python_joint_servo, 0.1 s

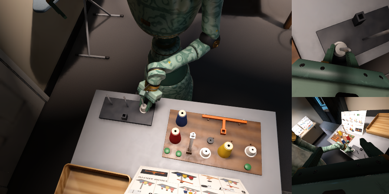R joints 60 47 -37 119 -92 74 -30, 401 -73 516, 7 91 -40, 96 -18 -23, 110. L joints -3 9 -17 102 21 -77 -144, 414 190 43, 49 -3 -87, -9 -100 -1, 33. Torso joints 463. Base. Camera 719 589 1020, -31 -38 -87, -64 76 -10
right.servo_j([1.045, 0.812, -0.647, 2.079, -1.603, 1.289, -0.521])
right.gripper.move(0.110)
left.servo_j([-0.048, 0.164, -0.292, 1.772, 0.374, -1.339, -2.510])
left.gripper.move(0.033)
torso.move(0.463)
base.move(0.000, 0.000, 0.000)

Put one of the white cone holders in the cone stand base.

left.servo_j([-0.045, 0.158, -0.289, 1.768, 0.372, -1.352, -2.503])
left.gripper.move(0.048)
